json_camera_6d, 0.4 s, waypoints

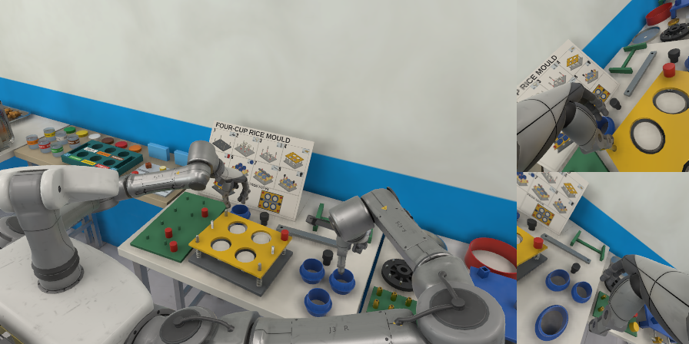R 229 222 1004, -3 85 52, 51 -44 74, 77, tips 11 5 134, 26 97 136, 7 98 135, -11 43 71. L -77 100 1284, -2 85 52, -77 32 -55, 36, tips 14 -24 134, 26 -77 135, 7 -76 135, -11 -43 71. Base. Camera 893, 3 -85 -52
{"right": {"position": [0.229, 0.222, 1.004], "rotation": [-0.857, -0.288, 0.426, 0.514, -0.435, 0.739], "gripper": 0.077, "thumb": [0.011, 0.005, 0.134], "index": [0.026, 0.097, 0.136], "middle": [0.007, 0.098, 0.135], "ring": [-0.011, 0.043, 0.071]}, "left": {"position": [-0.077, 0.100, 1.284], "rotation": [0.639, 0.412, -0.650, -0.769, 0.320, -0.553], "gripper": 0.036, "thumb": [0.014, -0.024, 0.134], "index": [0.026, -0.077, 0.135], "middle": [0.007, -0.076, 0.135], "ring": [-0.011, -0.043, 0.071]}, "base": [0.000, 0.000, 0.000]}

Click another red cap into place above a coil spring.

{"right": {"position": [0.229, 0.222, 1.004], "rotation": [-0.857, -0.287, 0.427, 0.514, -0.435, 0.739], "gripper": 0.077, "thumb": [0.011, 0.005, 0.134], "index": [0.026, 0.098, 0.136], "middle": [0.007, 0.097, 0.135], "ring": [-0.011, 0.044, 0.071]}, "left": {"position": [-0.187, 0.097, 1.374], "rotation": [0.637, 0.414, -0.651, -0.771, 0.317, -0.553], "gripper": 0.036, "thumb": [0.014, -0.025, 0.134], "index": [0.026, -0.077, 0.135], "middle": [0.007, -0.077, 0.135], "ring": [-0.011, -0.043, 0.071]}, "base": [0.000, 0.000, 0.000]}
